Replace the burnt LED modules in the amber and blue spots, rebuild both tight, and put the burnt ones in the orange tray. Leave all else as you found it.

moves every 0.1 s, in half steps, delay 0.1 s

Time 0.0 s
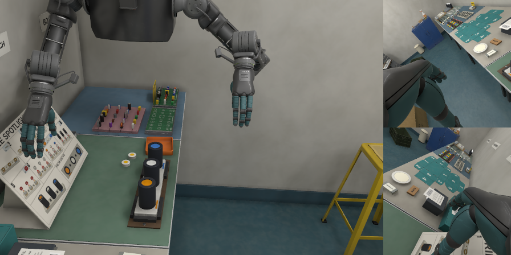C529 R403633463500600500497500400096t515488623i521606624m504606625r487607622e367622563 L541619494500600500502500600096t515512623i521394624m504394625r487393622e569608596

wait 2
Li501500500r500511501
Li502500500m501500500r500542494
Li502500500m502500500r502563467
Lr503549448
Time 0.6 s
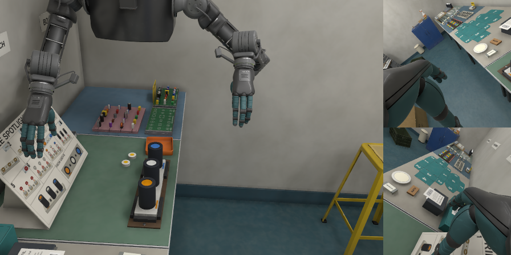C529 R403633463500600500497500400096t515488623i521606624m504606625r487607622e367622563 L541619494500600500502500600096t515512623i523395624m505394625r488439612e569608596

Lr502521457
Lr501502478
Lr500500492
Lt500499500i500501500m500501500
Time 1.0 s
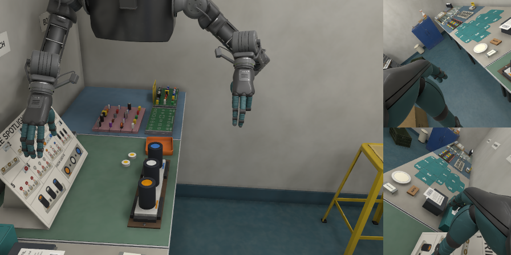C529 R403633463500600500497500400096t515488623i521606624m504606625r487607622e367622563 L541619494500600500502500600096t515512623i523394624m506394625r490460567e569608596

R500498498 L498500500500504500500t500488501i500514501m500512500r500500499
R498494496 L496502502500508500500
R497484486e493486484 L486508507500522500500t500493501i501506500m500511500
R493470474e483472469 L471518515500544500500t500495500i501502500
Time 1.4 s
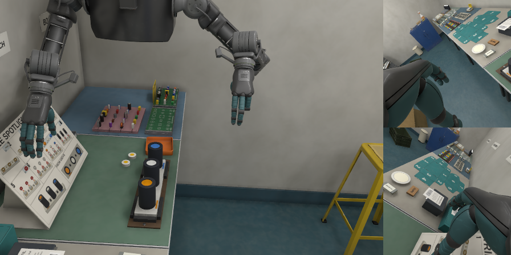C529 R403632463500600500497500400096t515488623i521606624m504606625r487607622e367622562 L540619494500600500507500600080t515501624i523408625m506405625r490460566e569608596

R490454460e486460455 L457526522500566500500t500494500i500503500m500502500r500500499
R488444451e498456450 L447530526500580500500t500485501i499508501m500505500r500500497
R488444451 L443532530500588502500t499500500i499500500m500501500r500499500
R490452458 L441532530500592502500t500504500i500498500r500500501e501496480
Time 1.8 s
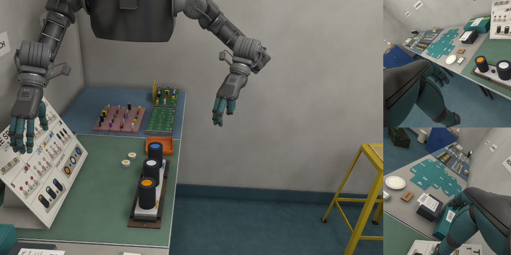C529 R401622454500600500497500400096t515488623i521606624m504606625r487607622e365614554 L530625499501600500554500584065t515491625i523412626m506410625r490460565e570607599

R491466470 L441534530500592500500e495500466
R495480482 L439534530500592500500e490502456
L441534532502594500500e484504447
R500498498 L441532532500594500500
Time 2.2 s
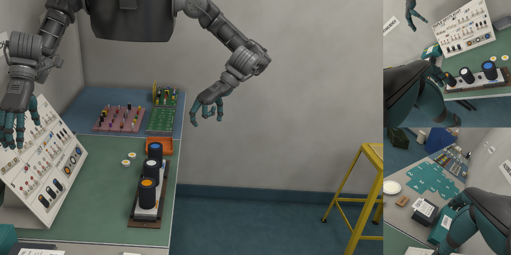C529 R400616448500600500497500400096t515488623i521606624m504606625r487607622e367608548 L516633506500600500597500524073t515498625i523409626m506409625r490460566e569606590

L441532530500592502500
L441534530500592502500
L441534528500592500500
L439532530500592500500e475488427
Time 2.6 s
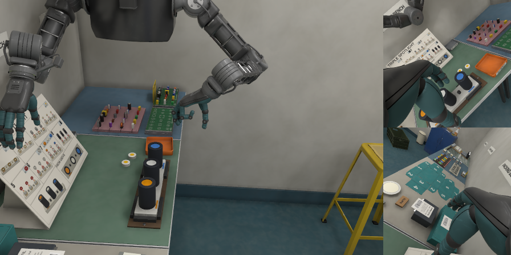C529 R400616448500600500497500400096t515488623i521606624m504606625r487607622e367608548 L504640512500600500591500458073t515498625i523409626m506409625r490460566e562609577

L439532530500592500500e485464421
L445534530500592500500e483458419
L441536530500592500500e469460419
L439536532500592500500e459462418
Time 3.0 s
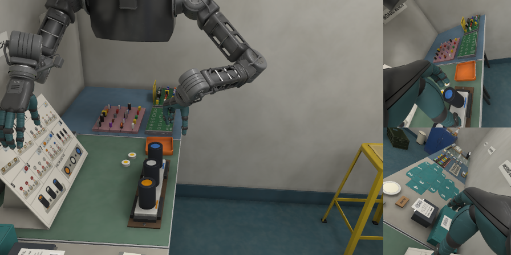C529 R400616448500600500497500400096t515488623i521606624m504606625r487607622e367608548 L491647519500600500544500410073t515498625i523409626m506409625r490460566e557601560

L441534532500592500500e451460420
L443534532502590500500e441458420
L447532530502582500500e439454426
L453528526500572500500e442454438
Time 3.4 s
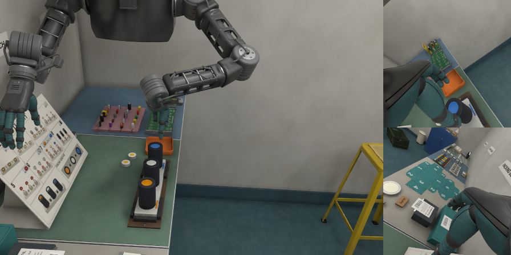C529 R399616448500600500497500400096t515488623i521606624m504606625r487607622e367608548 L478654525500600500481500402073t515498625i523409626m506409625r490460566e546592543

L467520519500552500500e454462454
L482510511502528500500e473476475
L494504506502512500500e488488490
hold
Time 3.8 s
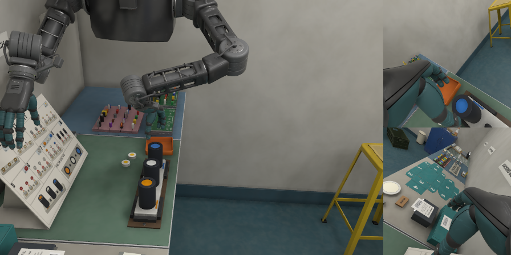C529 R400616448500600500497500400096t515488623i521606624m504606625r487607622e367608548 L474656527500600500457500410073t515498625i523409626m506409625r490460566e539587537

hold
L500502500
L500506498500506500500
L500514498500516502500e490488490
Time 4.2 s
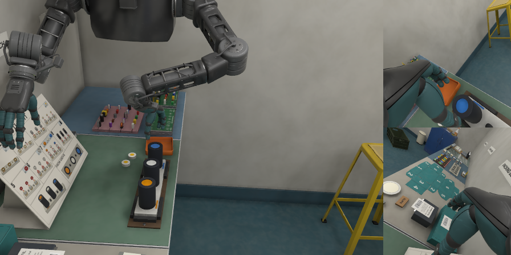C529 R400616448500600500497500400096t515488623i521606624m504606625r487607622e367608548 L474657527500600500455500411073t515498625i523409626m506409625r490460566e538587537

L502532498500532502500e479484483
L504548496498542500500e469496485
L502560498500536500500
L500564500500522500500t500497500i500504500m500505500
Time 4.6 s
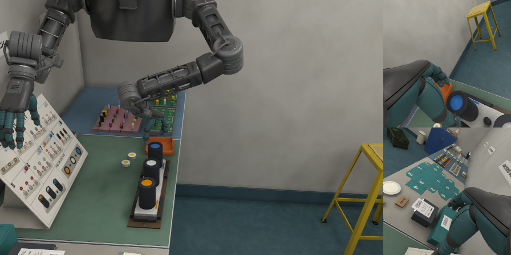C529 R399616448500600500497500400096t515488623i521606624m504606625r487607622e367608548 L474666527500600500434500425073t515498625i523409626m506409625r490460566e533586534

L502552500500510500500
L500534500t500497500i500504500m500505500
L500520500t500497500i500504500m501505500
L500510500t500497500i500504500m501505500
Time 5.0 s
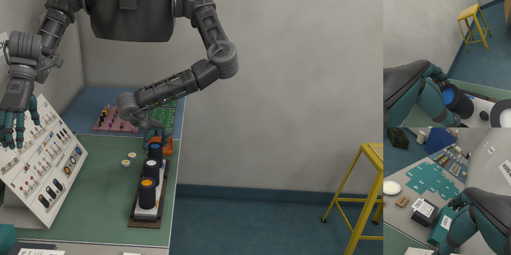C529 R400616448500600500497500400096t515488623i521606624m504606625r487607622e367608548 L474674527500600500431500428064t515494625i523414626m506416625r490460566e530590535

L500504500t500497500i500504500m500505500
Lt500497500i500504500m500505500
Lt500497500i500505500m500505500
Lt500497500i500505500m500501500
Lt500496500i500505500
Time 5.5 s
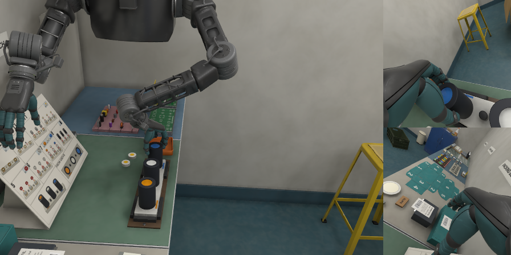C529 R400616448500600500497500400096t515488623i521606624m504606625r487607622e367608548 L474675527500600500431500428054t515490625i523420626m507421626r490460566e530590535

Lt500496500i501500500m500499500
Lt500496500
Lt500490499i499507499m500506499r500500499
Lt501479497i498514498m499513497r500500497
Lt502470493i498519496m499517495
Lt502470493r500500497
Lt502468492i499519496m500517495r500500497
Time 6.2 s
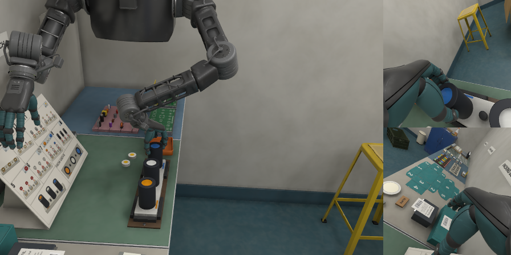C529 R400616448500600500497500400096t515488623i521606624m504606625r487607622e367608548 L474675527500600500431500428048t515486624i524423625m506422625r490460563e530590535

Lr500500497
Lr500500497
L500498500500498500500
L500498500500492500500r500499497
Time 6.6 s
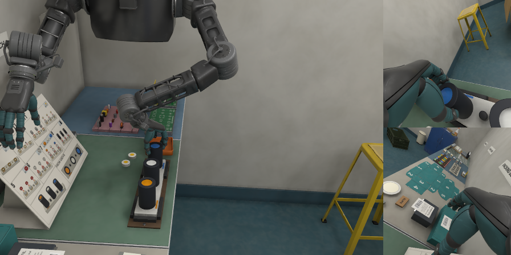C529 R400616448500600500497500400096t515488623i521606624m504606625r487607622e367608548 L474675527500600500431500427048t515486624i525423625m506423625r490460559e530590535

L500498500500484500500
L500498502500466500500
L500498502500448500500t505468492r500499499
L498498502500420500500e537508519
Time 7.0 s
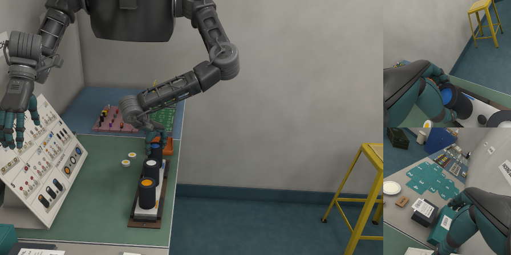C529 R400616448500600500497500400096t515488623i521606624m504606625r487607622e367608548 L475675527500600500450500414047t510486624i526425625m507423625r490459557e533592537

L496498502500398500500t511467492i496516496r500499499
L496498502500386500500
L498498500500384500500e576506549
L500498500500386500500
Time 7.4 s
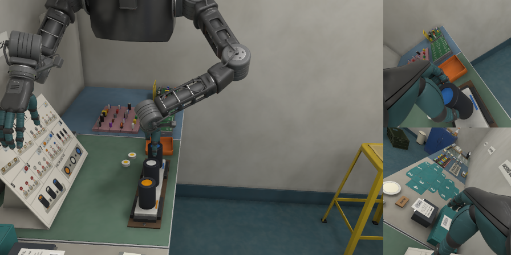C529 R399616448500600500497500400096t515488623i521606624m504606625r487607622e367608548 L474675527500600500525499403048t517487625i524424625m506424625r490458556e546593544

L500498500500386500500
L500498500500386500500t502467492i497518496m500515496r500499500e578492565
L500498500500388502500
L500498500500394502500
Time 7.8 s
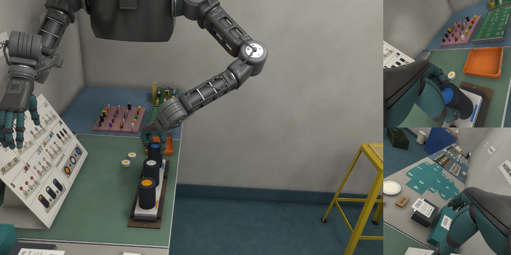C529 R400616448500600500497500400096t515488623i521606624m504606625r487607622e367608548 L474675526501600500588499453048t517487625i524424625m506424625r490457556e562592558

L500500500500402500500
L498500500500410500500e538500554
L498498502500416500500e528524565
L496498502500418502500e515546579
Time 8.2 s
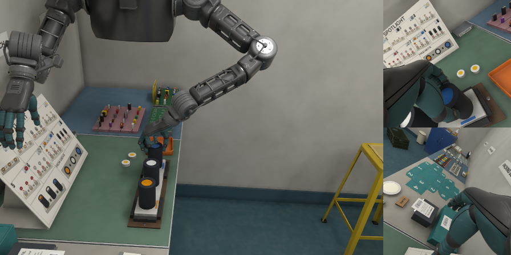C529 R400616448500600500497500400096t515488623i521606624m504606625r487607622e367608548 L474675526501600500598499518048t517487625i523424625m506424625r490457556e570593570

L496498502500420500500e503556582
L498498500500420500500t502467492
L498500500500420500500
L498498500500410500500
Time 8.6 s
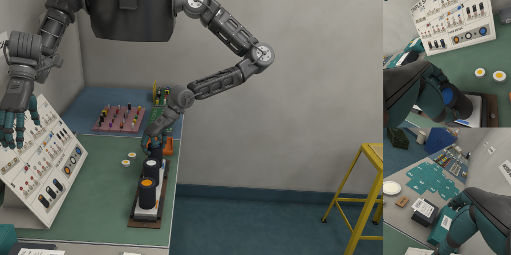C529 R400616448500600500497500400096t515488623i521606624m504606625r487607622e367608548 L474675526500600501573500569048t515487624i523424625m506424625r490457556e569604585

L498498498500394498500
L498498498498386498500
L498498498498384498500
L498498498500384498500
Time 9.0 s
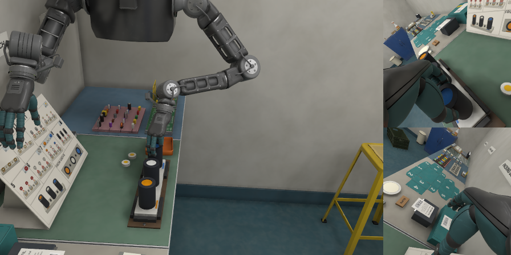C529 R400616449500600500497500400096t515488623i521606624m504606625r487607622e367608548 L475675526499600500503500600048t515487624i523424625m506424625r490457556e555621597

L500498498500384498500e369578527
L500498498500384498500
L500498498500384498500
L498498498502400498500t503466492i498516497
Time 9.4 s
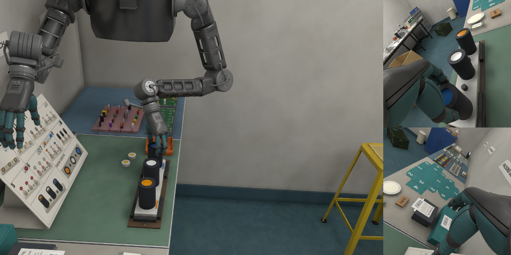C529 R399616449500600500497500400096t515488623i521606624m504606625r487607622e367608548 L475675526499600499428500569048t515488624i523425625m506424625r490457556e527635603

L498496498502420498500e384520510
L498498498502452500500
L496498500500480500500
hold
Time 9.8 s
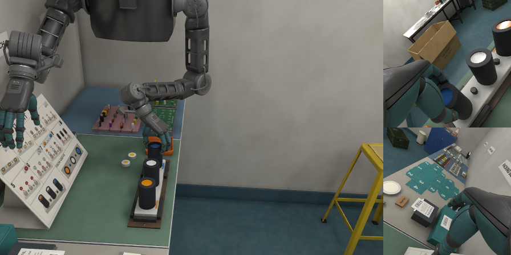C529 R399616448500600500497500400096t515488623i521606624m504606625r487607622e367608548 L475675527500600499407500537048t513488624i523425625m506424625r490457556e512638604

hold
L498498500t504471494i499514497m501512496
L498498502t502488499i499506499m500505499
Lt500501500i500499500m500499500
L498498502502502500500t499503500i499498500m500498500
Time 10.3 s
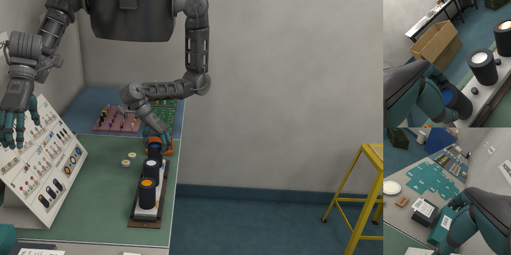C529 R400616448500600500497500400096t515488623i521606624m504606625r487607622e367608548 L475675527500600499407500537050t514488624i524423626m506423625r490457556e512638604

L498498504t500504500i499496500m500496500
L498500504500506500500t500510500i500488500m500489500r500502504
L500500502500532500500t501506500i500487500m500489500r500501505
L502500500500562500500t501502500i501493500m500494500r500501505
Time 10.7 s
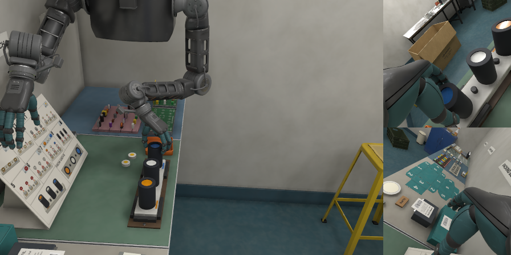C529 R399616448500600500497500400096t515488623i521606624m504606625r487607622e367608548 L474674527500600500411500546070t514497625i523412626m506412626r490458559e515637605

L504500500500590500500i500500499r500501505
L502500502500606500500i500502500r500501504e636464499
L502500502500614502500i500501500r500501504
L502500500500616502500t500499500
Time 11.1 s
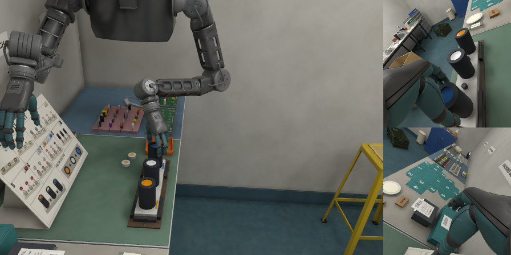C529 R399616448500600500497500400096t515488623i521606624m504606625r487607622e367608548 L475675527500600500464500593069t515496625i523411625m506411626r490459565e540631605

L500500500500616502500e632418461
L500500500500614502500
L502500498500612502500
L500498498500610502500
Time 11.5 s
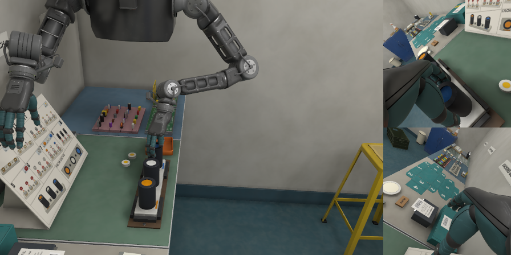C529 R400616448500600500497500400096t515488623i521606624m504606625r487607622e367608548 L475675527501600500545499589069t515495624i524412625m506411626r490460566e564613595

L500498496500598502500
L502498494500586502500
L502500496502580502500
L502500496502578502500e503458432
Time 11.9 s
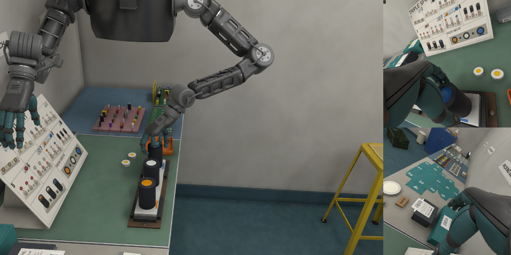C529 R400616448500600500497500400096t515488623i521606624m504606625r487607622e367608548 L475675527501600500590499543069t515495624i524412625m506411626r490460566e571600581

L500500494500578502500
L500500494500580502500
L496500498502590502500
L496498498500598500500
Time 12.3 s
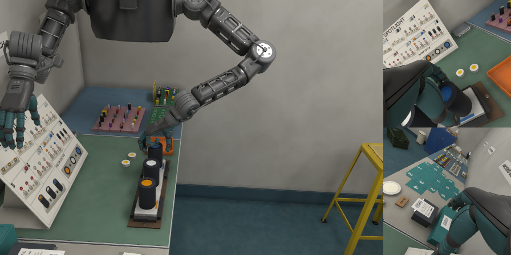C529 R400616448500600500497500400096t515488623i521606624m504606625r487607622e367608548 L475675526500600500599500485069t515495624i524412625m506411626r490460566e567597569

L496498498500606500500
L498500500500610500500
L498500500500614500500e425506427
L498500500500616500500
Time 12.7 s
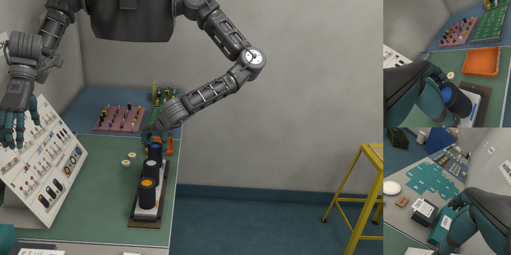C529 R400616448500600500497500400096t515488623i521606624m504606625r487607622e367608548 L475675527499600500559500419068t515495624i524412625m506411626r490460566e554600555

L498500498500616500500e421490431
L498500500500616498500t500497500i500503500m501503500
L500500500498616498500t500496500i500505500m501505500e430482445
L498502502498614498500t500496500m500505500
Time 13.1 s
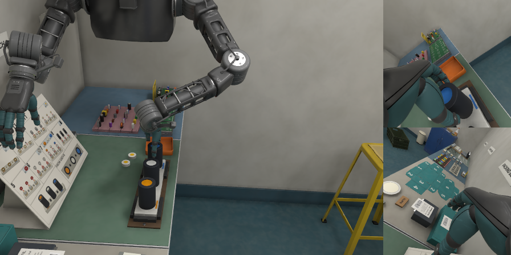C529 R399616448500600500497500400096t515488623i521606624m504606625r487607622e367608548 L474674526499600500480500402064t515493624i524414625m507414626r490460566e539598543

L500500500498596498500t500496500i500505500m500505500
L500500500500572500500t500496500i500505500m500505500e469480475
L500500500500542500500t500496500i500505500m500505500
L500500500t500496500i500505500m500505500
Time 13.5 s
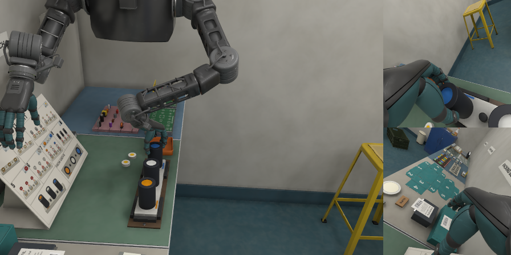C529 R400616448500600500497500400096t515488623i521606624m504606625r487607622e367608548 L474674526500600500432500427053t515488625i524420625m506420626r490460566e532594537

Lt500496500i500501500m500501500
L500500500500500500500i500502500m500502499
Lt501484498i499507499m500508498r500500498
Lt502473494i499514497m499514496r500500497
L500500500500498500500t502470493i499515497m499515496r500500497
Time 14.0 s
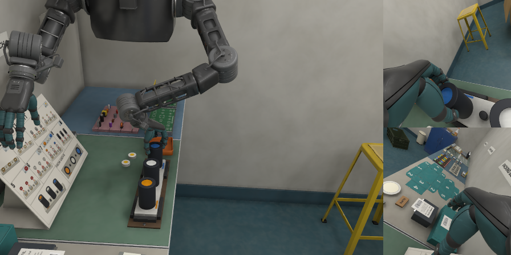C529 R399616448500600500497500400096t515488623i521606624m504606625r487607622e367608548 L474674527500600500431500428049t515486624i524422625m506421625r490460564e531594537

L500500500500476500500t501475495i499512498m500513497r500500497
L502500502500448500500t501478496m500511497r500500497
L502500502500420500500t501480497i499510499r500500497e535508521
L500500502500400500500t501481497i499509499m500510498r500500497
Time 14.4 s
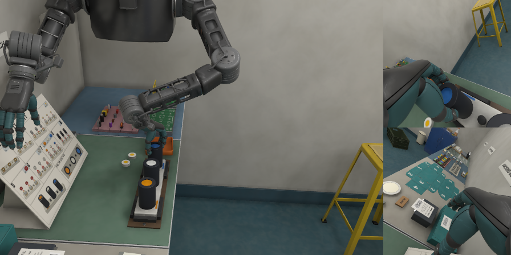C529 R399616448500600500497500400096t515488623i521606624m504606625r487607622e367608548 L474675527500600500458499409049t515486624i524422625m506422625r490460560e536596540

L500500500500388500500t501482497m500509498r500499497
L500500500502384500500r500499497
L500500500502386500500t502483497i498508499e574504553
L500500498500386500500m500508498r500499499
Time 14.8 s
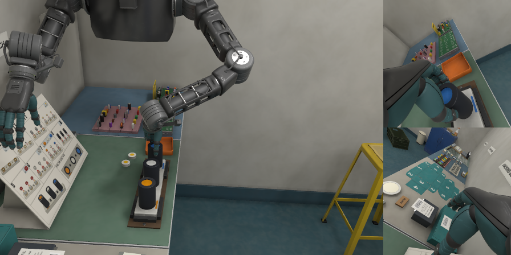C529 R400616448500600500497500400096t515488623i521606624m504606625r487607622e367608548 L474675527500600500539500408049t514486624i524422625m506422625r490459557e549598550

L500498498500386500500
L502500498500386500500
L502500498500392500500t501484498r500499499e566482563
R500500500 L502498498500402500500
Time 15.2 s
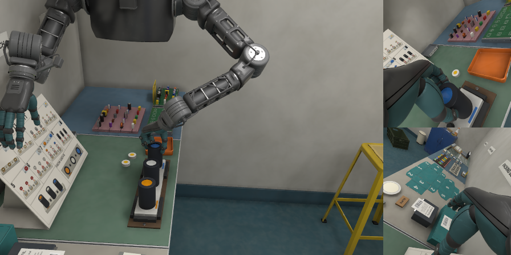C529 R399616449500600500497500400096t515488623i521606624m504606625r487607622e367608548 L475675526501600500594500465049t515486624i523422625m506421625r490457556e564596563

L502500500500408500500
L502500500498412500500e529512567
L502500500498416500500e517538583
L502500500500416500500e505546582
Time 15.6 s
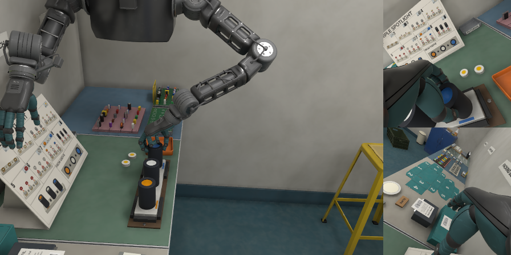C529 R399616448500600500497500400096t515488623i521606624m504606625r487607622e367608548 L475674526500600500596500528049t515486624i523422625m506421625r490457556e570598577

L502500500500416500500
L502500500498416498500
L500500500498408498500
L502500500500394498500
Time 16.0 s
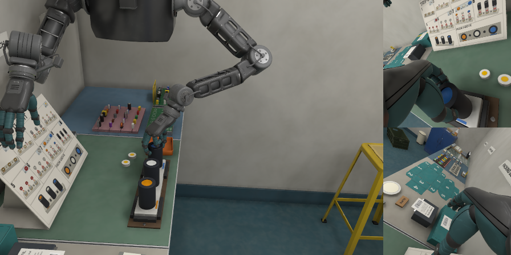C529 R399616448500600500497500400096t515488623i521606624m504606625r487607622e367608548 L475674527499600500568500573049t515486624i523422625m506421625r490457556e569605587

L502498500500386498500
L502498500500384498500
L502498500500384498500
L502498500500382496500e363578531
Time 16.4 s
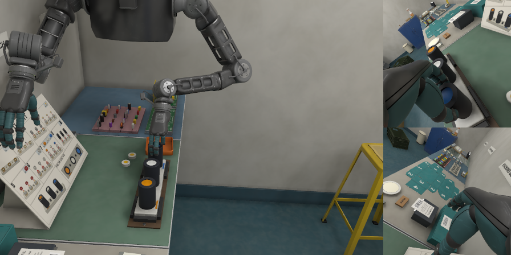C529 R399616449500600500497500400096t515488623i521606624m504606625r487607622e367608548 L475674527498600500494500600049t516486624i523422625m506421625r490457556e554623602

L502498500500382496500
L500498500500386498500
L500498502502400498500e374528495
L500498502502420498500t499486498i499506499m500506499
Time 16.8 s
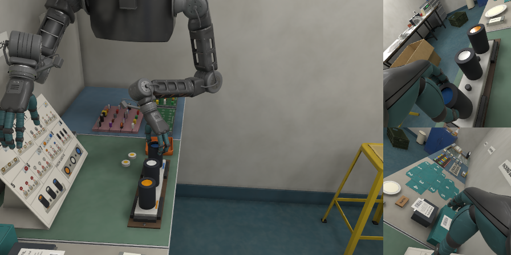C529 R399616448500600500497500400096t515488623i521606624m504606625r487607622e367608548 L475674527499600500417499556049t516486624i523422625m506422625r490457556e518637607

L500498502500452498500t500494500i500503500m500503500
L498500502t500501500i500499500m500499500
Lt501503500i500498500m500498500
Lt500505500i500496500m500496500
